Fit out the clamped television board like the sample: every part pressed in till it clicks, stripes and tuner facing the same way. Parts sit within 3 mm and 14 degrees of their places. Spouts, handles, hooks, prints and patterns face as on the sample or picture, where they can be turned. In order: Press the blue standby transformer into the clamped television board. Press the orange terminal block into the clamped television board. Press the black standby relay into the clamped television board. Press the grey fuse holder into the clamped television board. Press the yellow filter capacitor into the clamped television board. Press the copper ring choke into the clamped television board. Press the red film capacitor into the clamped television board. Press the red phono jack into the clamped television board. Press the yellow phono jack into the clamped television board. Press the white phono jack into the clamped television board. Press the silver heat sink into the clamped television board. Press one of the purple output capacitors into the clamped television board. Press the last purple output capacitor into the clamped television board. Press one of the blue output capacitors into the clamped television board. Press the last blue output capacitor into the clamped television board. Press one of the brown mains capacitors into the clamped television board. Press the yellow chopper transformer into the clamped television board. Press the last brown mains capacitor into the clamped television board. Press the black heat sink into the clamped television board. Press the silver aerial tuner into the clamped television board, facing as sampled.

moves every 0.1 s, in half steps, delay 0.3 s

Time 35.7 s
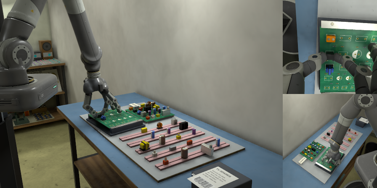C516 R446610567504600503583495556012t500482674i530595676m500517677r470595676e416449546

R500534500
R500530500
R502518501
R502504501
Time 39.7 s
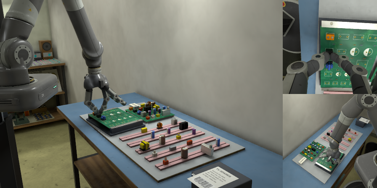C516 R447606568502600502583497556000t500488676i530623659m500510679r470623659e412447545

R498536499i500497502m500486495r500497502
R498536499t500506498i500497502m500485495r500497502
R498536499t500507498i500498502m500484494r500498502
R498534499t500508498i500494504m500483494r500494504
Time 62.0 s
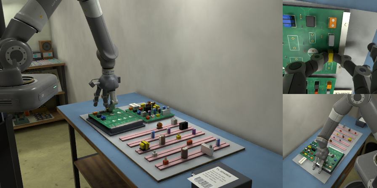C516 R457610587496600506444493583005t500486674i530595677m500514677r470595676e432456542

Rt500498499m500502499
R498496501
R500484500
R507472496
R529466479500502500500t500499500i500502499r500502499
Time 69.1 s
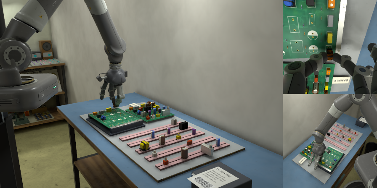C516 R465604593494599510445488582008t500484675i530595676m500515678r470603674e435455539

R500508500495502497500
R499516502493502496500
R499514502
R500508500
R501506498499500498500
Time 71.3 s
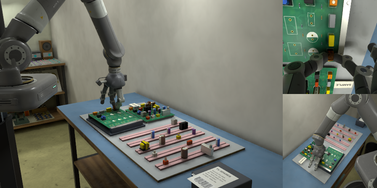C516 R465609593497600508445492583007t500485674i530595676m500516676r470603674e435458543

hold
hold
R500500500t500517492m500472487r500504497
Rt500506498m500490497r500502499
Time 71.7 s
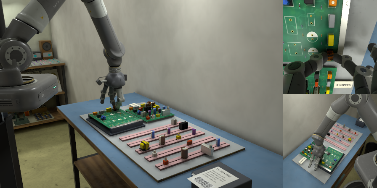C516 R465609593496600507445492583007t500484675i530595676m500515677r470603674e435458543

R500498500t500499500m500501500r500501500
Rt500498500m500502500
Rt500497499m500503499
R499496502r500499500
R499482502t500497500i500505497m500502500r500504498
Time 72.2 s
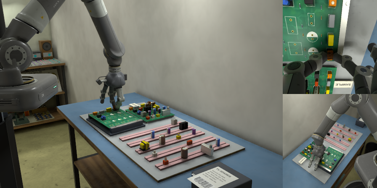C516 R465608593496600507445492583012t500482675i530595676m500517678r470602674e435458543

R503470497r500505497
R520472475
R538480451t500498501i500512494r500510493
R555490432500502500500i500514492m500501501r500512492
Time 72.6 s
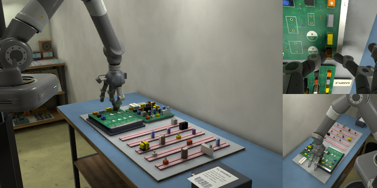C516 R465605593497600507445492583017t500479675i530598674m500519677r470605672e433456541

R564496421498502501500t500498501i500518488m500502501r500514489
R567500417498502501500i500515489e525502463
R568502419i500509493r500505496
R566500420498502499500t500499500i500506496r500505496
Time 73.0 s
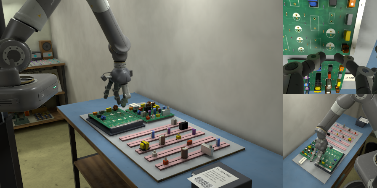C516 R476602579497600507446492584020t500478676i530613666m500521678r470617664e437454532

R568500419r500505496
R568500419i500502498r500504496
R567500417498502501500
R567500417
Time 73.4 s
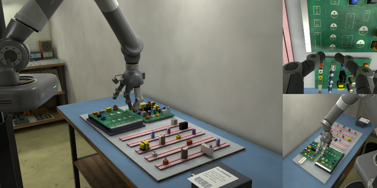C516 R491602562497600506447493584021t500477676i530624657m500521678r470622659e442455524

R566500420499502498500
R566500420499502498500
R566500420498502499500
R568500419498502499500
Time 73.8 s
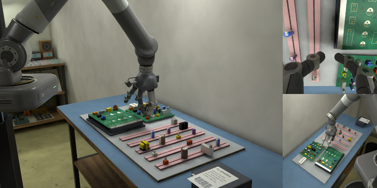C516 R506602544497600505447494585022t500477676i530624657m500521678r470625657e448458514

R568500419
R566500420499502498500e525526472
R566500420
R568500419498502499500
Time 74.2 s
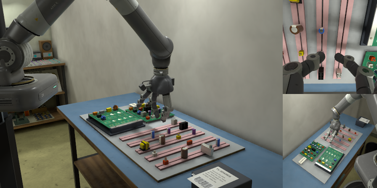C516 R521602526497600504448495585022t500476676i530624657m500521678r470625657e454463506

R566504420
R558512429498502499500
R548522442
R529526464
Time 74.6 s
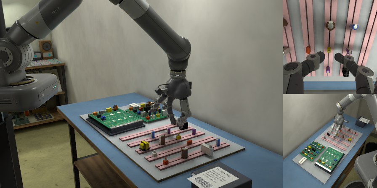C516 R535602508497600504450495586022t500476676i530624657m500521678r470625657e461471499

R514526483
R505520496
R500512500
hold
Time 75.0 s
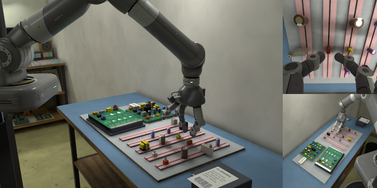C516 R543607499498600503450496587022t500476676i530624657m500521678r470625657e466478495

R498502501
hold
R500500500
R500500500
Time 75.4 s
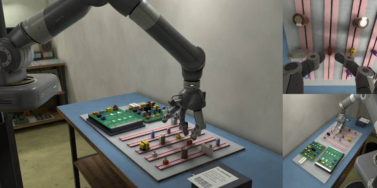C516 R543609499498600503450497587022t500476676i530624657m500521678r470625657e466479495

R501508502
R501518502500498500500
R502524501
R502524499
R500520500
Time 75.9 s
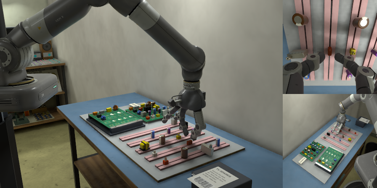C516 R543610499498600503450497586022t500476676i530624657m500521678r470625657e467480495

R498514501
R500508500
R500504500
hold
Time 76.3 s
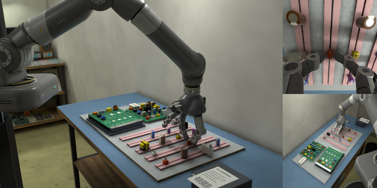C516 R543615499498600503449497586022t500476676i530624657m500521678r470625657e468483495

hold
hold
Rt500505500m500495500
hold
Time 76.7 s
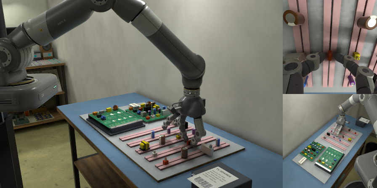C516 R543616499498600503449497586022t500476676i530624657m500521678r470625657e469483495

Rt500505500m500494500
Rt500505500m500494500
Rt500505500m500494500
Rt500502500m500498500
Rt500508497i500498502m500486494r500497503
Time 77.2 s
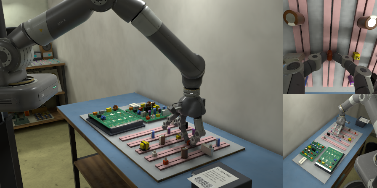C516 R543616499498600503449497586010t500482676i530624657m500515678r470625657e469483495

Rt500517492i500495504m500473486r500493506
Rt500524488i500493506m500464479r500493506
Rt500523488i500492506r500492506
R500498500t500523489i500492506m500464480r500492506
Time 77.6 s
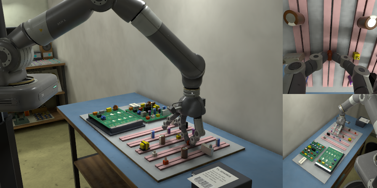C516 R543616499498600503449497586006t500484676i530622658m500513678r470622659e469483495

R500496500i500492506r500492506
R500486500i500492505r500492505
R498472501i500492505r500492505
R490454509i500492505r500492505
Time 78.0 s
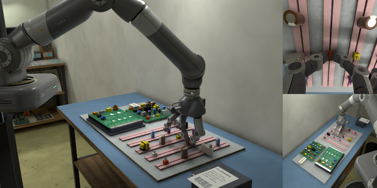C516 R543616499498600503449497586005t500485675i530613666m500513678r470612667e468483495

R473436523i500492505r500492505
R451438539500498500500i500492504r500493504
R431460556i500492504r500496502
R420482568501498502500
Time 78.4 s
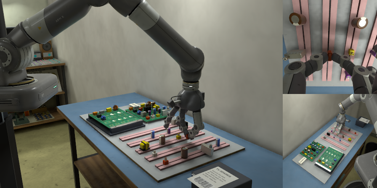C516 R540606502498600503449497586005t500485675i530603672m500513678r470602673e464475496

R417494571r500498501
R414500569e463460536
R415500571503498503500e465464536
R417500571
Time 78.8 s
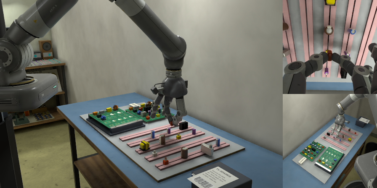C516 R524600515499600503448497585005t500485675i530596676m500513678r470598675e454463501

R416500569
R414500569501498502500
R415500571
R417500571
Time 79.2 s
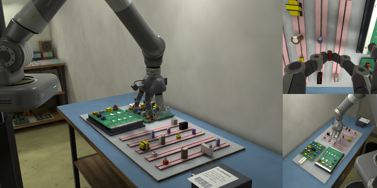C516 R505601531498600504447495585005t500485675i530595676m500513678r470597676e446455509

R416498569502498501500
R414500569
R414500569501498502500
R417500571501498502500
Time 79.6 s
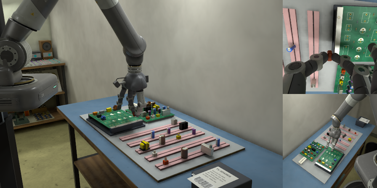C516 R486600547497600505446495584005t500485675i530595676m500513678r470597676e438450516

R417500571
R420502568502498501500
R424508562
R443516546
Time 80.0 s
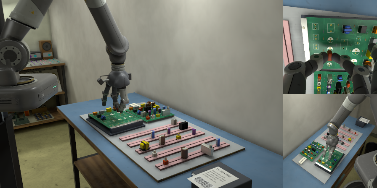C516 R467601562497600505446494584005t500485675i530595676m500513678r470597676e431447524

R467522529
R484520511
R495516504
R498508501
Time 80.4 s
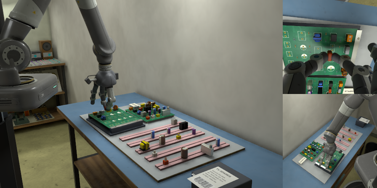C516 R455604573497600505445494583005t500485675i530595676m500513678r470597676e428448532

hold
hold
R502508499
R500516500
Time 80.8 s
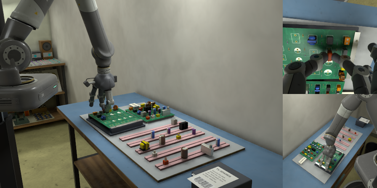C516 R454606573496600506445493583005t500485675i530595676m500513678r470597676e429449533

R500516500501500502500
R500510500
R502506499
R500506500
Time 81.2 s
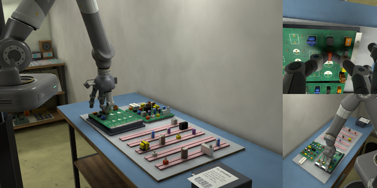C516 R454608573496600506445493583005t500485675i530595676m500513678r470597676e431451534

R500504500
hold
hold
R500510500
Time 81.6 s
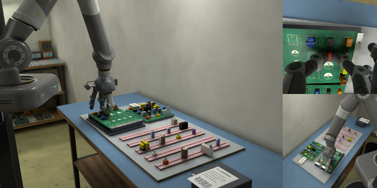C516 R454610573495600506445492583005t500485675i530595676m500513678r470597676e432451534

R500518500
R499524498
R498530499
R498534499
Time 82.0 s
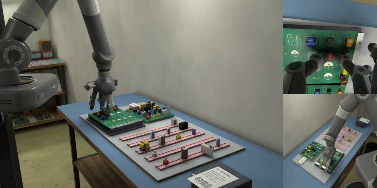C516 R454610573496600506445493583004t500485675i530595676m500513678r470597676e433452535

R498536499
R496536499501500502500
R496532499
R496518499
